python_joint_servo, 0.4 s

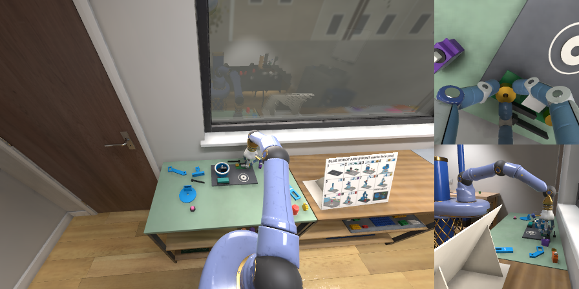R joints 20 72 20 51 -22 60 -93, 673 -127 842, 0 0 -100, -2 100 0, 20, tips 0 -18 146, 15 8 145, -17 8 145. Torso joints 591. Base. Camera 24 144 1622, 74 -6 -66, -8 -100 0
arm.servo_j([0.348, 1.253, 0.347, 0.886, -0.386, 1.052, -1.627])
arm.gripper.move(0.020)
arm.move_thumb(0.000, -0.018, 0.146)
arm.move_index(0.015, 0.008, 0.145)
arm.move_middle(-0.017, 0.008, 0.145)
torso.move(0.591)
base.move(0.000, 0.000, 0.000)

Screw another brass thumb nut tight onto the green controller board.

arm.servo_j([0.340, 1.251, 0.334, 0.886, -0.373, 1.050, -1.561])
arm.gripper.move(0.004)
arm.move_thumb(0.000, 0.003, 0.133)
arm.move_index(-0.010, -0.005, 0.127)
arm.move_middle(0.010, -0.006, 0.126)
